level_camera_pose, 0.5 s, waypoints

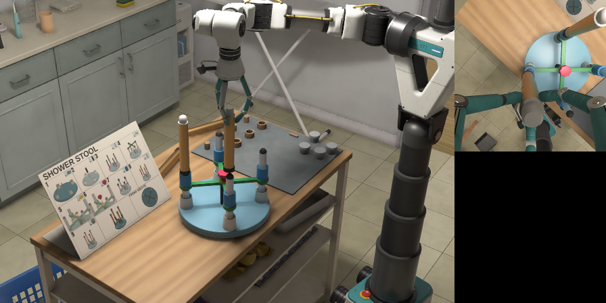R 9 949 1663, 0 100 0, 38 0 92, 24, tips 0 -17 197, 16 10 198, -15 10 198. Base. Camera 1383, 0 54 84, 100 0 0
R502737666500600500538500592024t500500500i500500500m500500500 B500500500

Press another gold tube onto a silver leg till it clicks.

R502738666500600499538501592052t500536485i449471468m549470470
